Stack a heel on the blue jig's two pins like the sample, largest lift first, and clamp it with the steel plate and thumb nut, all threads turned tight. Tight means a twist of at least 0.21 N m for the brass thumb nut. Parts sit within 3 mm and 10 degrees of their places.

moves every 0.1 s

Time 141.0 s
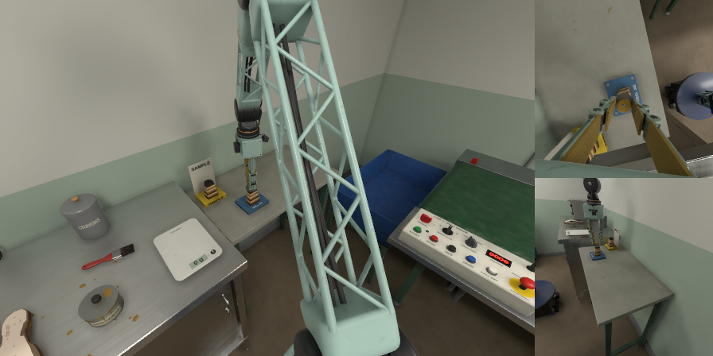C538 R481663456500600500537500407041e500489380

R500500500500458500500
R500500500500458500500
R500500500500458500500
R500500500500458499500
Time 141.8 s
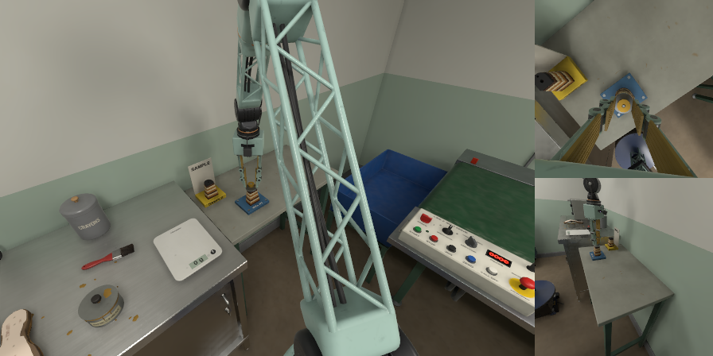C538 R481663456500600500600500502041e500489381

R500500500500457500500
R501500500500458500500
R500500500500458500500
R499500500500458500500
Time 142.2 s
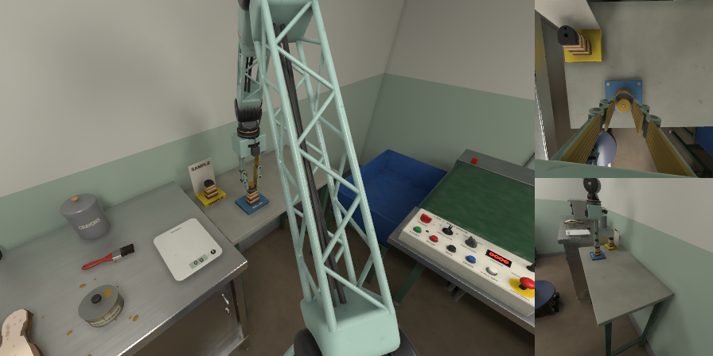C538 R481663456500600500581500559041e500489381

R500500500500458500500
R500500500500458500500
R500500500500458500500
R500500500500457500500
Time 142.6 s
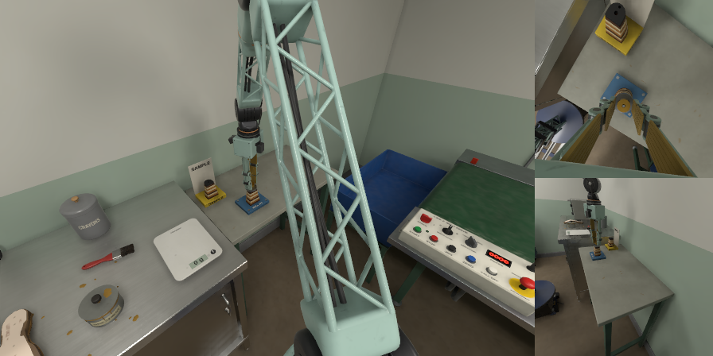C538 R481663456500600500533500594041e500489381

R500500500500458500500
R500500500500458500500
R500500500500458500500
R500500500500457500500
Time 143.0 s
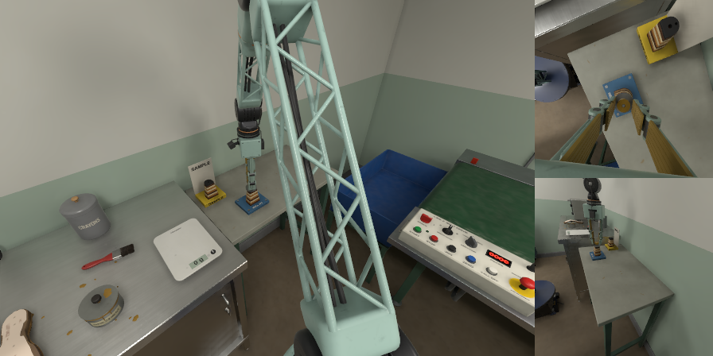C538 R481663456500600500473500596041e500489381

R500500500500458500500
R500500500500458500500
R500500500500458500500
R500500500501458500500
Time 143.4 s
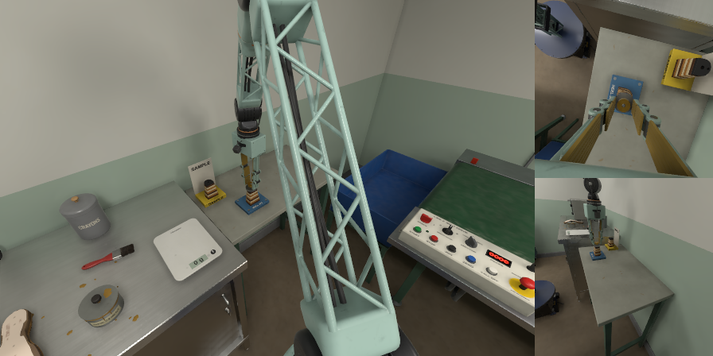C538 R481663456500600500423500564041e500489381

R500500500501457500500
R500500500500458500500
R500500500500458500500
R500501500500465500500
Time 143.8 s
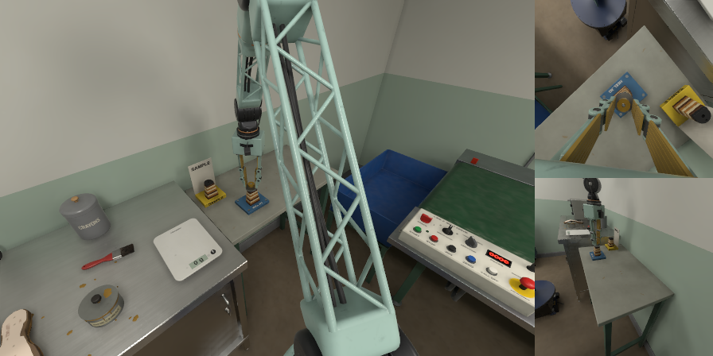C538 R481663456500600500400500509041e500489381

R500500500500475500482
R500500500500487500500
R500500500500495500500
hold
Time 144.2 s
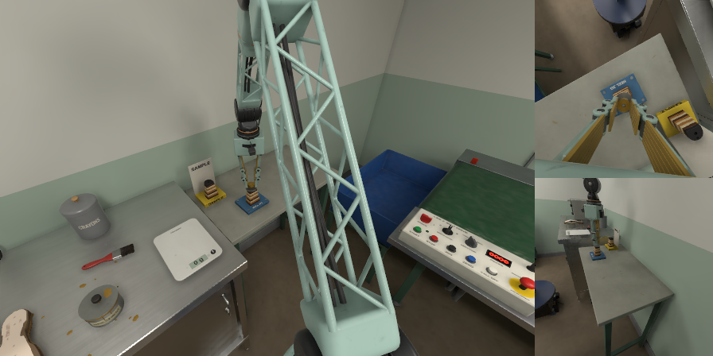C538 R481663456500600500400500492029e500489381

hold
hold
R500500500500500500493
R500500500500500500504
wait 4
R500500500500517500500
R500500500500534500500
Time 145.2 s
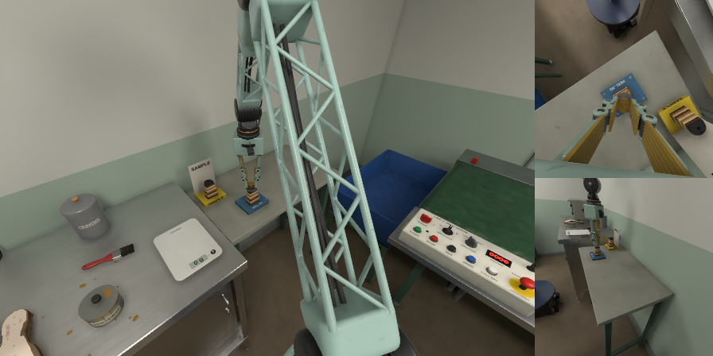C538 R481663456500600500400500500029e500489381

R500500500500542500500
R500500500500542500500
R500500500500542500500
R500500500500543500500
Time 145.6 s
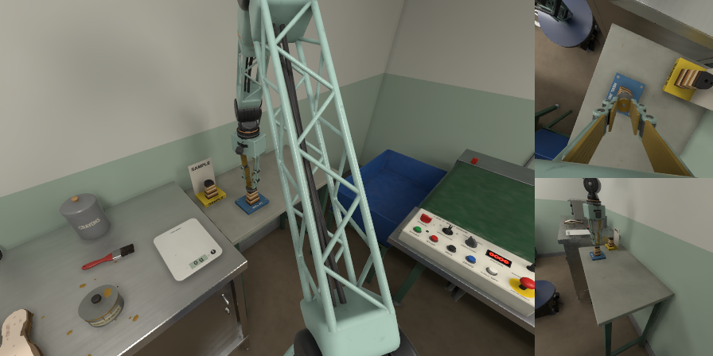C538 R481663456500600500422500563029e500489381

R500500500500543500500
R500500500500542500500
R499500500500542500500
R499500500500542500500
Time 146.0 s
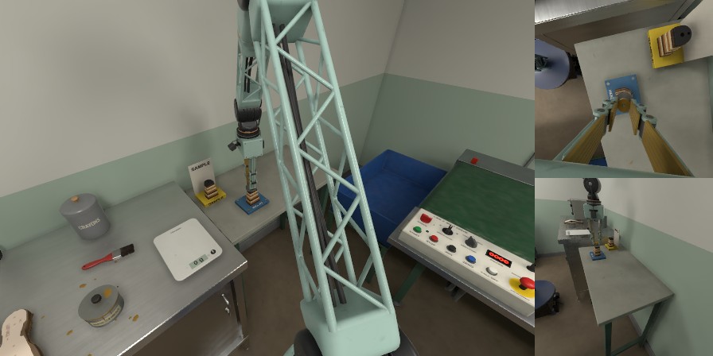C538 R481663456500600500472500596029e500489381

R499500500500542500500
R500500500500543500500
R500500500500543500500
R500500501500542500500
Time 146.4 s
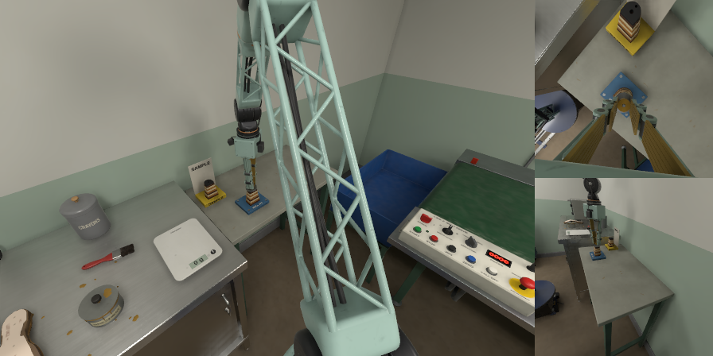C538 R481663455500600500532500595029e500489381

R499500501500542500500
R499500501500542500500
R499500501500542500500
R500500501500542500500
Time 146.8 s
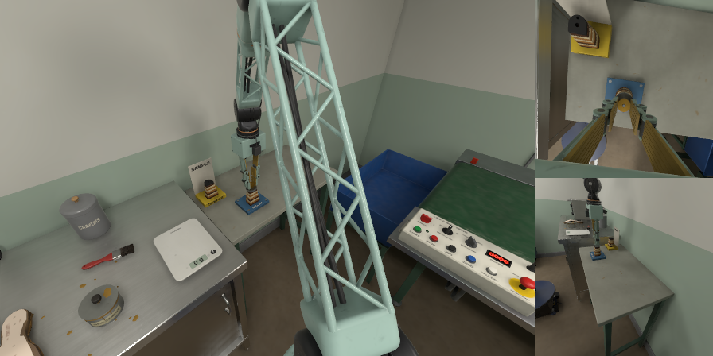C538 R481663455500600500580500560029e500489381

R500500501501543500500
R500500501501543500500
R500500501501542500500
R500500501500542500500
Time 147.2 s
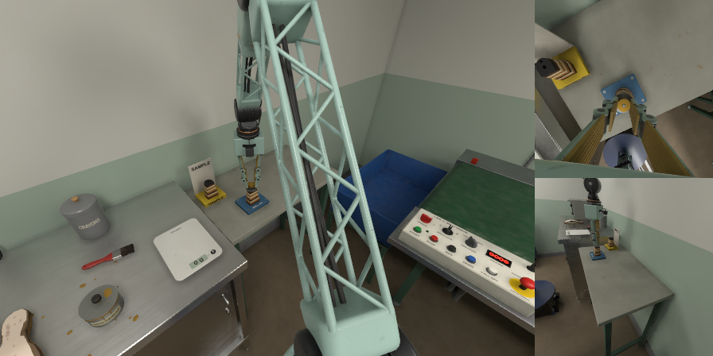C538 R481663455500600500600500503029e500489381

R500500501500543500500
R500500501501543500500
R500500501501542500500
R500500501500542500500
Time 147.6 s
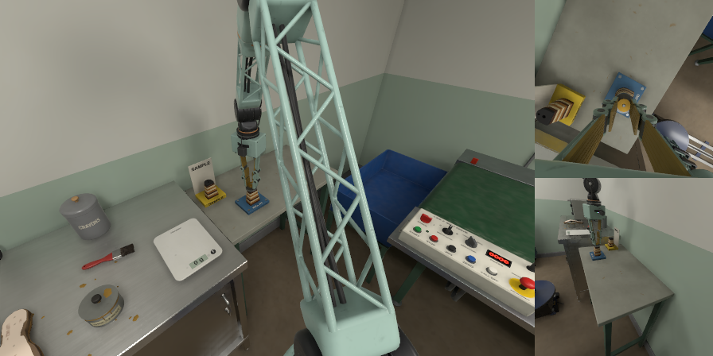C538 R481663455500600500584500446029e500489381

R500500501500542500500
R500500501500543500500
R500500501501543500500
R500500501501542500500
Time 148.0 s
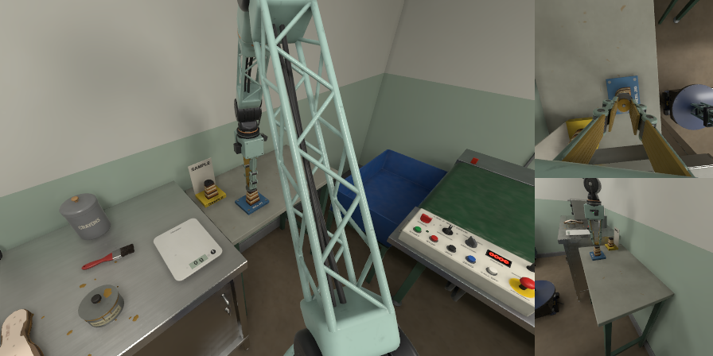C538 R481663455500600500537500407029e500489381

R500500501500542500500
R500500501500542500500
R500500500500542500500
R500500500500542500500
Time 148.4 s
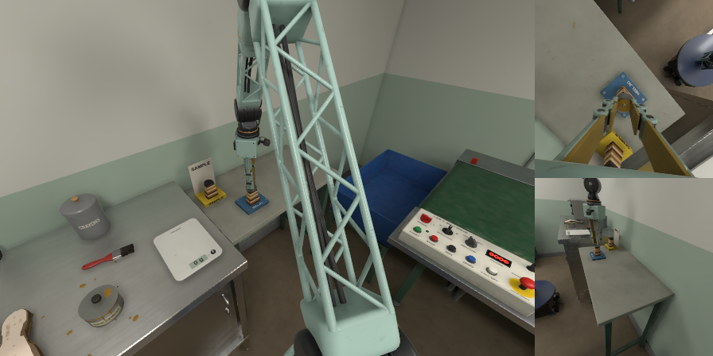C538 R481663456500600500478500402029e500489381

R500500500500543500500
R500500500500543500500
R500500500500543500500
R500500500500542500500
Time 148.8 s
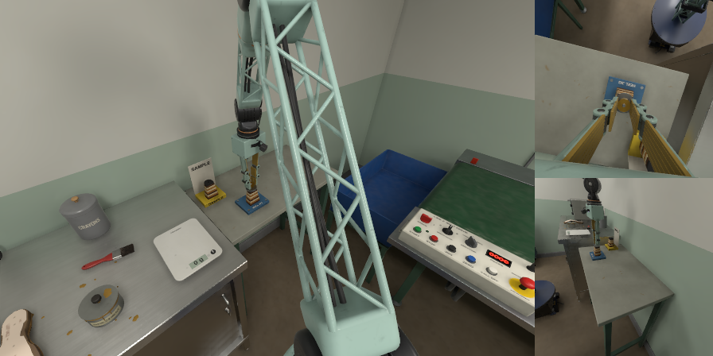C538 R481663456500600500426500433029e500489381

R500500500500535500500
R500500500500524500512
R500500500500514500500
hold
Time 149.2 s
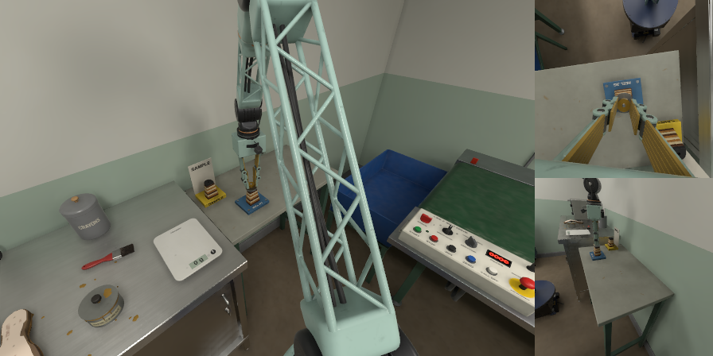C538 R481663456500600500409500459034e500489381

hold
hold
hold
R500500500500483500500
R500500500500466500500
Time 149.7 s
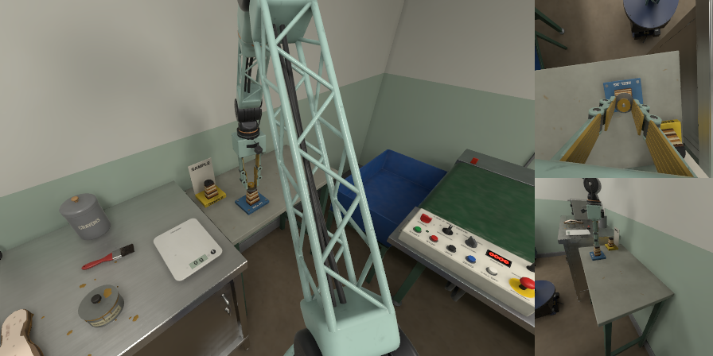C538 R481663456500600500412500452041e500489381

R500500500500458500500
R500500500500457500500
R500500500500457500500
R500500500500458500500
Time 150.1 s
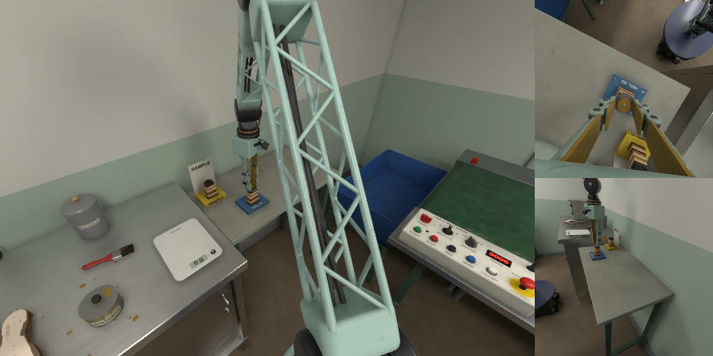C538 R481663456500600500449500414041e500489381

R500500500500458500500
R500500500500458500500
R500500500500458500500
R500500500500458500500
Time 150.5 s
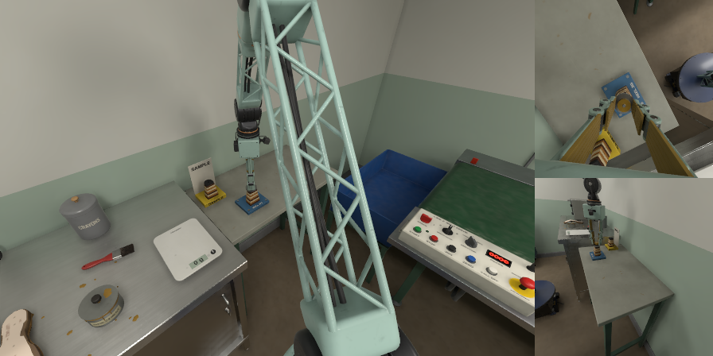C538 R481663456500600500514500401041e500489381

R500500500500458500500
R500500500500457500500
R500500500500457500500
R500500500500458500500
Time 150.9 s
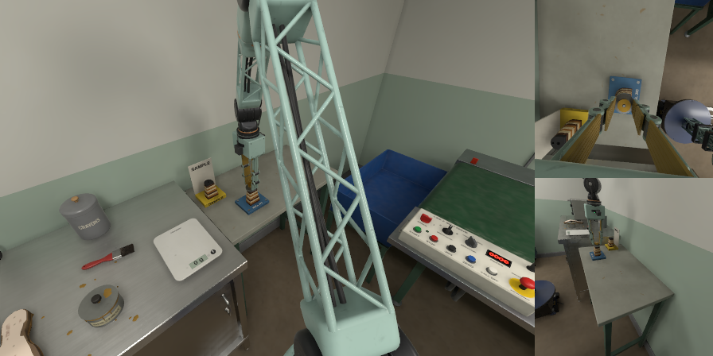C538 R481663456500600500569500427041e500489381

R500500500500458500500
R500500500500458500500
R500500500500458500500
R500500500500458500500
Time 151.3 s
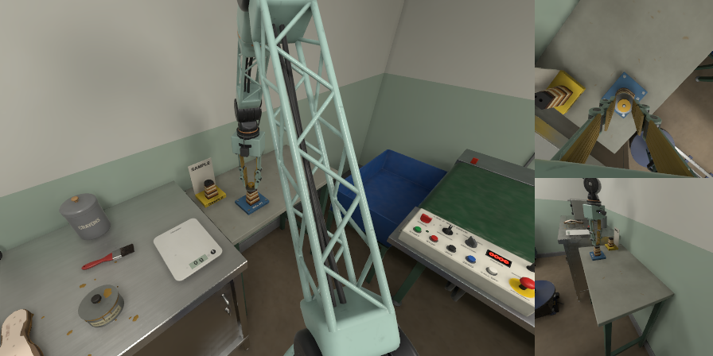C538 R481663456500600500598500479041e500489381

R500500500500458500500
R500500500500458500500
R500500500500458500500
R500500500500457500500
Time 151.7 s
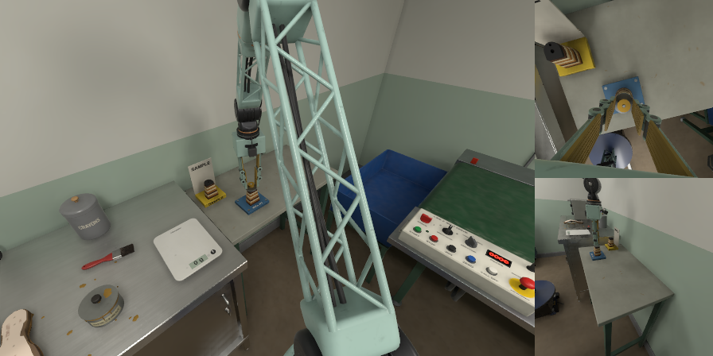C538 R481663456500600500592500538041e500489381

R500500500500458500500
R500500500500458500500
R500500500500458500500
R500500500500458500500
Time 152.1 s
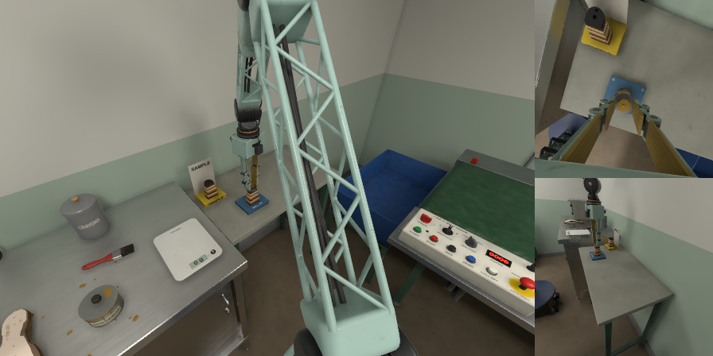C538 R481663456500600500554500584041e500489381

R500500500500458500500
R500500500500458500500
R500500500500458500500
R500500500500457500500
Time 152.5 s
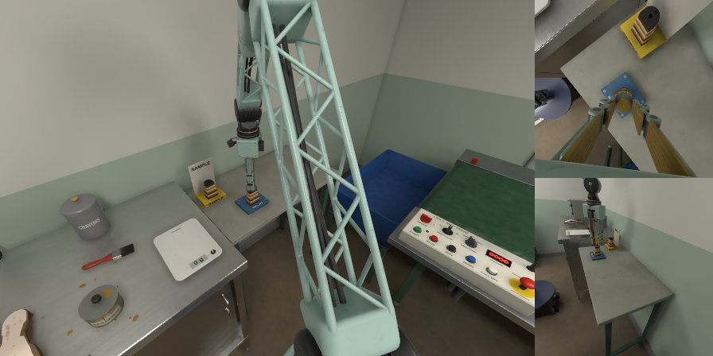C538 R481663456500600500497500600041e500489381

R500500500500457500500
R500500500500458500500
R500500500500458500500
R500500500500458500500
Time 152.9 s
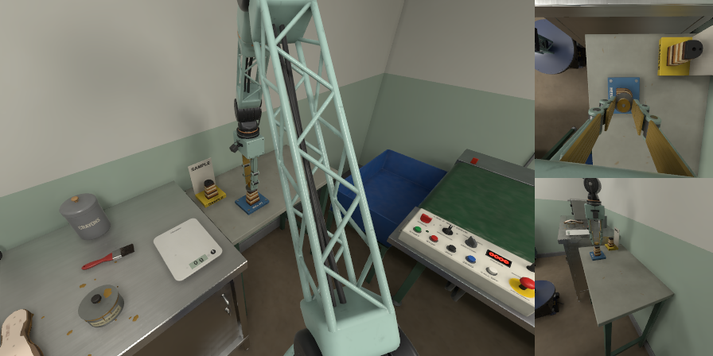C538 R481663456500600500440500580041e500489381

R500500500500458500500
R500500500500458500500
R500500500500458500500
R500500500500458500500
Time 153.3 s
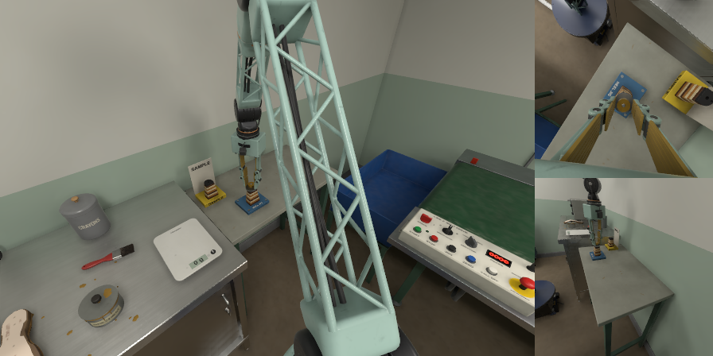C538 R481663456500600500405500532041e500489381

R500500500500465500500
R500500500500475500482
R500500500500486500500
hold
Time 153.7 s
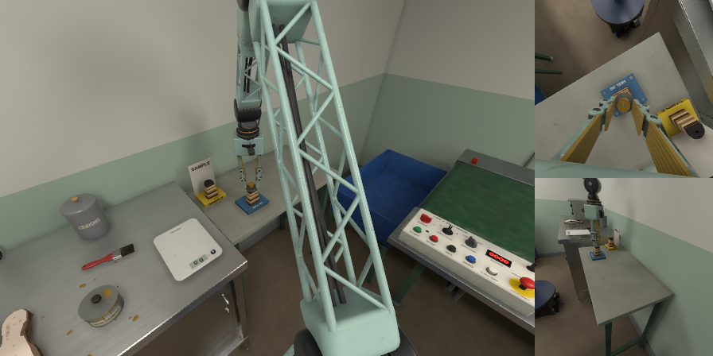C538 R481663456500600500400500493040e500489381

hold
hold
hold
hold
R500500500500500500490
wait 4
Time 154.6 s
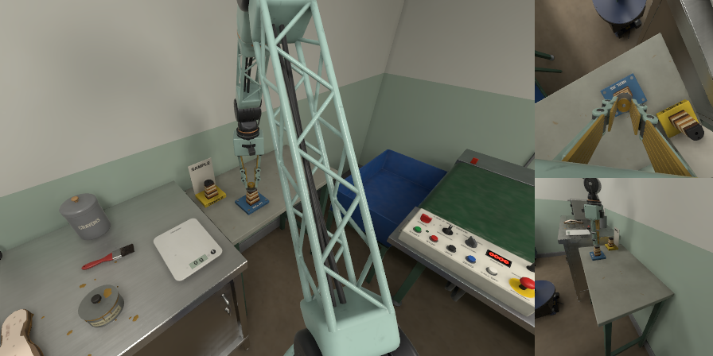C538 R481663456500600500400500493031e500489381

R500500500500517500500
R500500500500534500500
R500500500500542500500
R500500500500542500500
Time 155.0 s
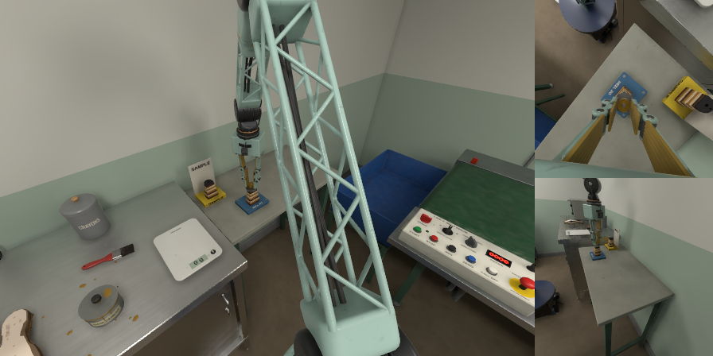C538 R481663456500600500407500537031e500489381

R500500500500542500500
R500500500500543500500
R500500500500543500500
R500500500500542500500
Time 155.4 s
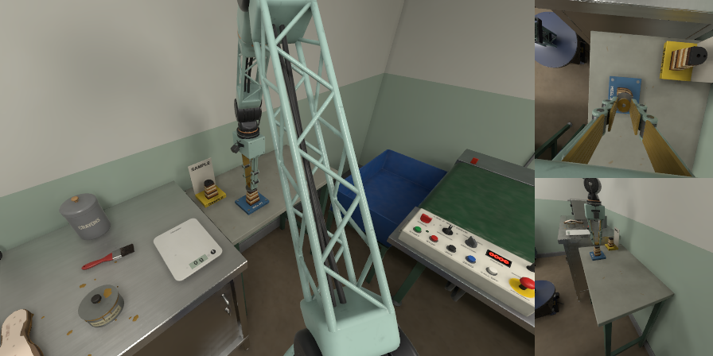C538 R481663456500600500445500584031e500489381

R499500500500542500500
R499500500500543500500
R499500500500543500500
R500500500500542500500
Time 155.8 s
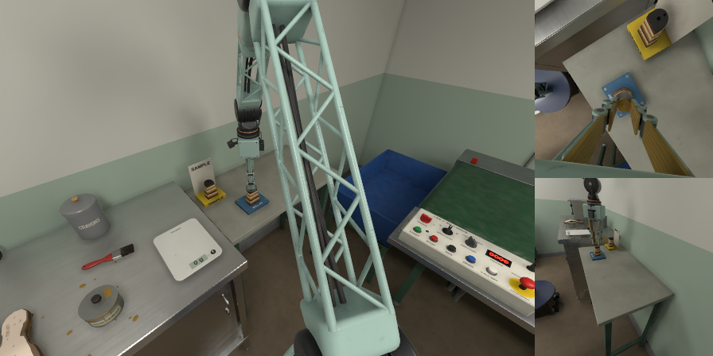C538 R481663456500600500503500600031e500489381

R500500500500542500500
R499500500500542500500
R499500501500542500500
R499500501500542500500
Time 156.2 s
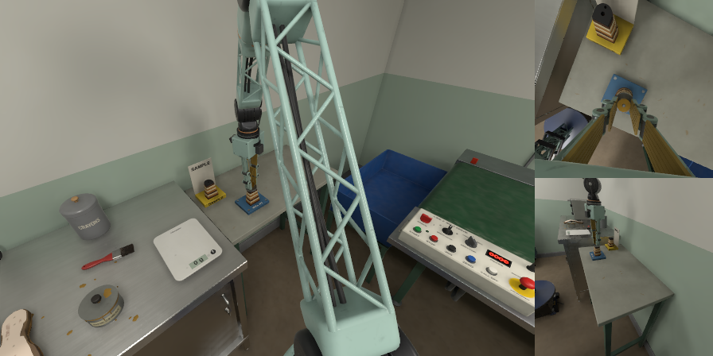C538 R481663455500600500559500581031e500489381

R499500501500542500500
R499500501501543500500
R500500501501542500500
R500500501500542500500
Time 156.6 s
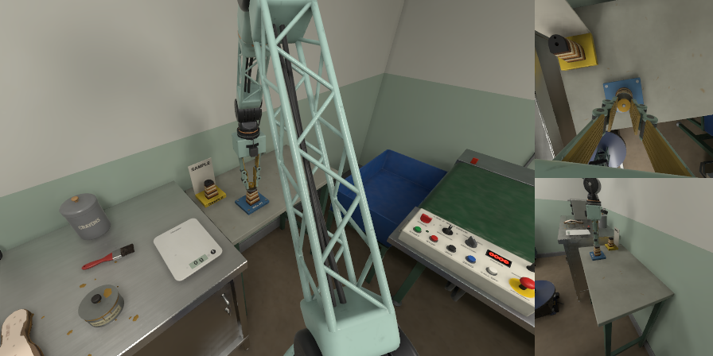C538 R481663455500600500594500533031e500489381

R500500501500542500500
R499500501500543500500
R500500501501543500500
R500500501501542500500
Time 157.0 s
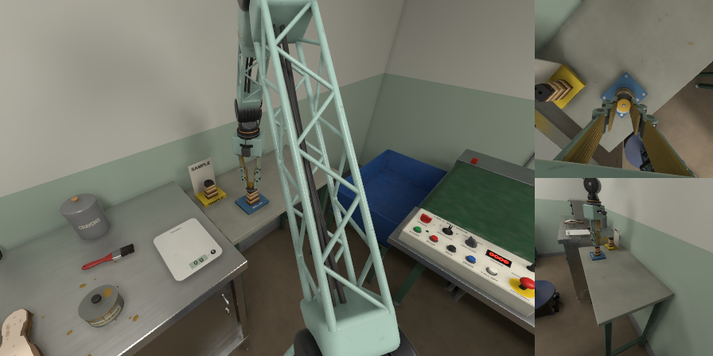C538 R481663455500600500596500473031e500489381

R500500501500542500500
R500500501500542500500
R500500501500543500500
R500500501500542500500
